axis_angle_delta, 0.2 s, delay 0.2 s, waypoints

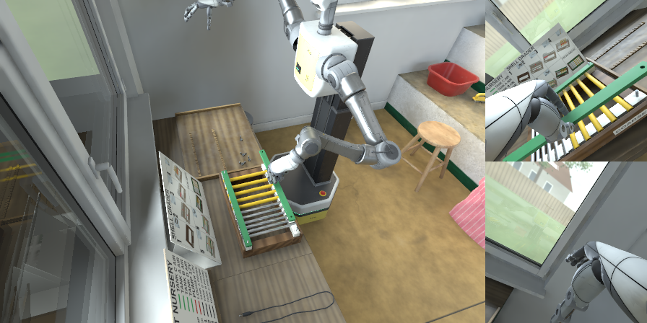R 589 -353 493, 43 0 -90, 89 -15 43, 104, tips 9 -10 133, 25 112 135, 7 113 135, -11 113 131. L 448 499 154, 1 0 -100, -100 4 -1, 7, tips 16 -36 134, 16 -69 135, 7 -48 68, -11 -47 60. Base. Camera 809 1207 1101, -20 -66 -73, -96 28 0

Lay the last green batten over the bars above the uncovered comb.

right position: 0.0 0.0 0.0; rotation: 0.35 0.93 0.09 0.5; thumb: 0.0 0.0 0.0; index: 0.0 0.0 0.0; middle: 0.0 0.0 0.0; ring: 0.0 0.0 0.0
left position: -1.1 2.2 -1.3; rotation: 0.05 0.21 0.98 2.6; gripper: 0.0; thumb: 0.3 -3.9 -2.0; index: 0.9 4.1 -2.2; middle: 0.0 0.0 0.0; ring: 0.0 0.0 0.0
base: 0.0 0.0 0.0
